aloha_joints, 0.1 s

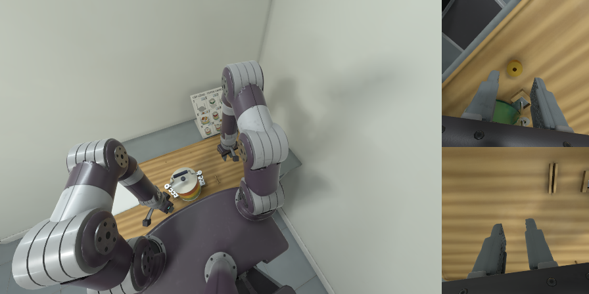R joints 10 26 29 119 -2 6 -13, 339 -239 160, 0 0 -100, -9 100 0, 28. L joints -14 17 67 105 0 -9 -42, 256 141 81, -1 0 -100, 82 57 0, 42. Torso joints 821. Base. Camera 5 -32 883, 47 -24 -85, -45 -89 0
[-0.239, 0.295, 1.172, 1.827, 0.008, -0.149, -0.735, 0.45, 0.174, 0.453, 0.504, 2.085, -0.032, 0.096, -0.231, 0.30, 0.821, 0.000, 0.000, 0.000]

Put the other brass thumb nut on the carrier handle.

[-0.242, 0.310, 1.186, 1.816, 0.010, -0.174, -0.725, 0.45, 0.174, 0.453, 0.505, 2.085, -0.030, 0.096, -0.233, 0.30, 0.821, 0.000, 0.000, 0.000]
